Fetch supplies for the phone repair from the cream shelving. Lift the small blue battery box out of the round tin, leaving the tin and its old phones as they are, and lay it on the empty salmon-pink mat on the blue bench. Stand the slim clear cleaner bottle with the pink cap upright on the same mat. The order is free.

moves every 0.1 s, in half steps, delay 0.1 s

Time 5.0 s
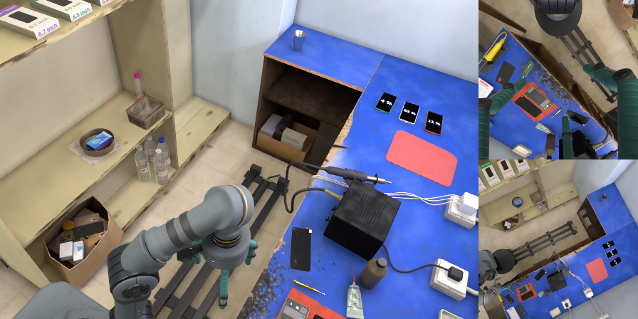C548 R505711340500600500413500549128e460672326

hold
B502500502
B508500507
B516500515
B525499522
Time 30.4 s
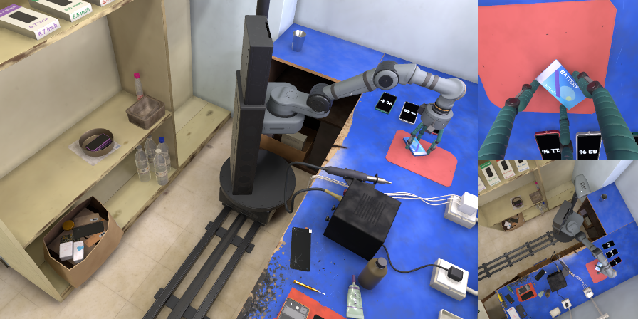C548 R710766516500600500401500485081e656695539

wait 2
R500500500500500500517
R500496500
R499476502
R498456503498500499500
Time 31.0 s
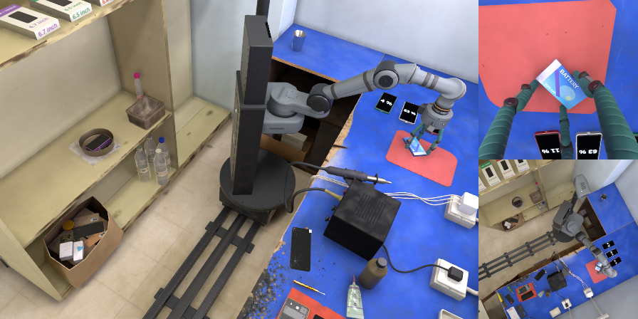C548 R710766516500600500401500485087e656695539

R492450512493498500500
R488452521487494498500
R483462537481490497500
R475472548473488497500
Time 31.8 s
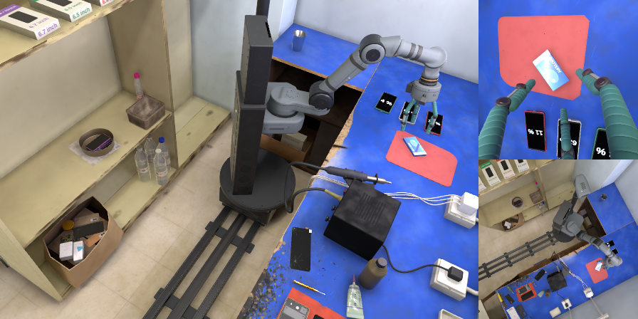C548 R703751530509596474404501473098e638678559

R452494564473490494500
R453494560473492494500
R459496554474492495500
R466498544479492496500
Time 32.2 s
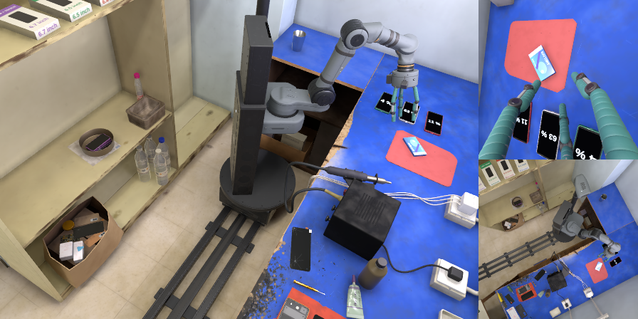C548 R693749543518587455406501466076e622673572

R481498526489496498500
hold
R498502499501502503500
hold
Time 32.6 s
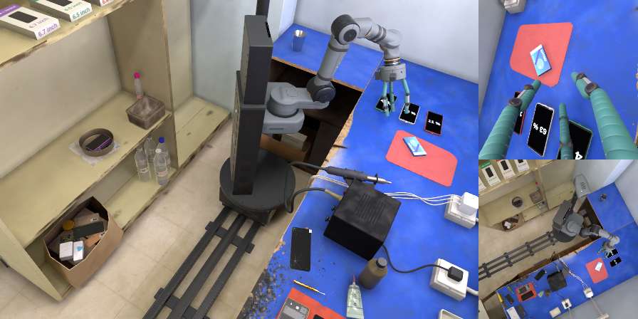C548 R688748550523582447408501462076e616672577

R500500500
hold
hold
hold
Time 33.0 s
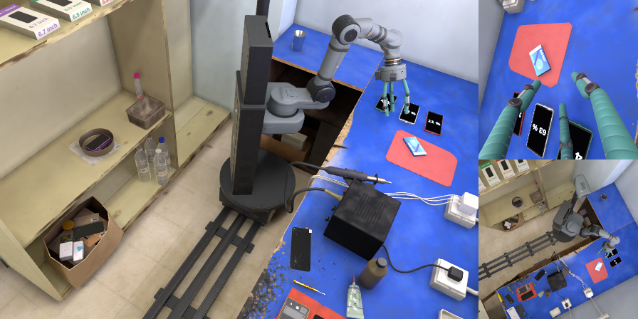C548 R688748549522582447407500462076e617672577

R501500498
hold
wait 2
R502500501 B500499501
B500499504
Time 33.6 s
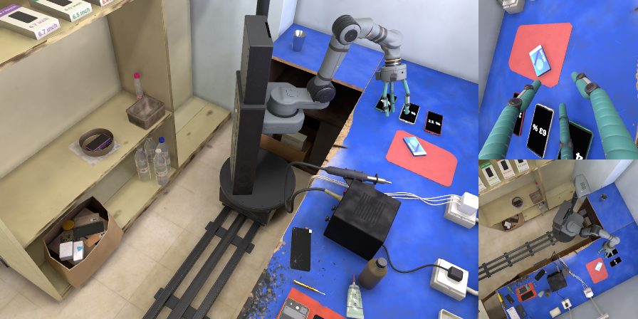C548 R688748549522582447407500462076e617672577

B499499509
B499498515
B498496520
B497496525
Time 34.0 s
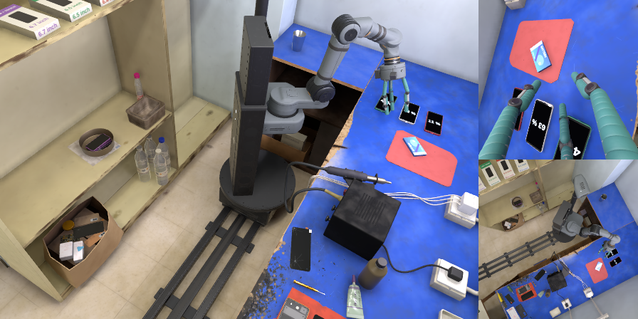C548 R689748553524582448409500459076e617672578

R498500499 B496495529
B495494534
B494493538
B494492542
